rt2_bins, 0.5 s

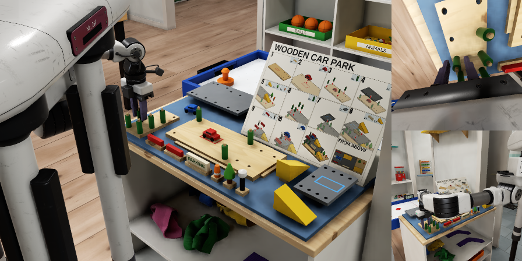R 738 -29 49, 0 0 -100, -61 -79 0, 34. Base. Camera -598 -461 757, 86 16 -49, 16 -99 -4

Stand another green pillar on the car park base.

0 128 128 128 128 128 128 255 128 128 128
